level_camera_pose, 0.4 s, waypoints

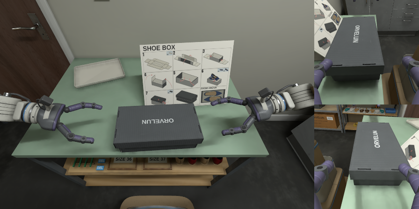R 216 405 284, -93 37 -4, -4 1 100, 104, tips 0 -60 146, 0 60 147. L -208 402 260, 92 38 6, 6 0 -100, 111, tips 0 65 146, 0 -63 147. Base. Head 0 50. Camera 1374, 0 77 64, 100 0 0
R554601321407537496496501600104t500500500i500500500 L448601315592538506506500400111t500500500i500500500 B500500500 E500500

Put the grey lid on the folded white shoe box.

R554601321407536496496500600104 L448601315592538506506500400112
